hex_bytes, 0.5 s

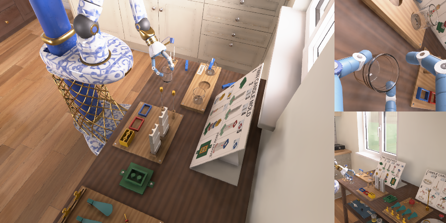R 2 769 893, 50 68 -54, -41 -36 -84, 62, tips 0 -41 147, 31 18 146, -35 22 147. Base. Camera 849, 0 78 63, 100 0 0

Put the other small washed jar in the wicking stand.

C3D7E99979EF90E5E5B528008297FA7E07E880380D7EA800800800800
